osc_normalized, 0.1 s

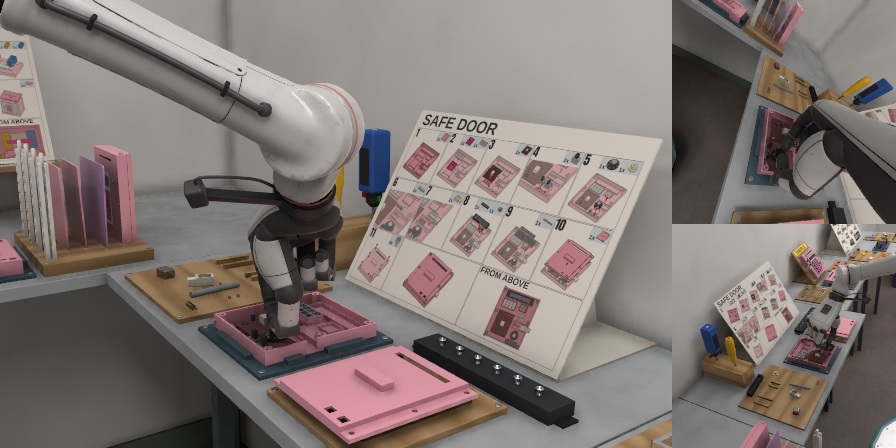R 296 -466 24, 1 -4 -100, 98 22 0, 0, tips 24 52 155, 26 81 157, 9 62 96, -14 59 85, -31 57 77. Base. Camera -509 -517 362, 97 -2 -25, -2 -100 1

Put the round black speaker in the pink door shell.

[0.001, -0.004, -0.010, -0.035, -0.012, 0.000, 1.00, 0.000, 0.000, 0.000, 0.000, 0.000, 0.000, 0.000, 0.000, 0.000, 0.000, 0.000, 0.000, 0.000, 0.000, 0.000, 0.000, 0.000, 0.000]
